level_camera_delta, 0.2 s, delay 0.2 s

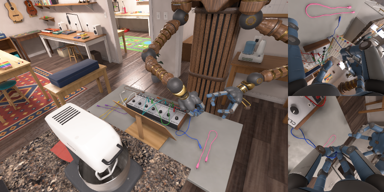R 281 655 693, 56 82 14, 73 -41 -55, 5, tips 0 -12 179, 13 0 179, 0 13 179, -12 0 179. L 400 670 722, -79 58 -21, 25 0 -97, 42, tips 0 31 166, 139 0 163, 0 -31 163, -139 0 163. Base. Camera 879, -5 59 80, 100 9 0

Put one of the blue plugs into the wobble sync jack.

R458502523500500500495t500523485i467500476m501466476r530499478 L493513481522485492502t500501498i506500495m500499500r493500494 B500500500
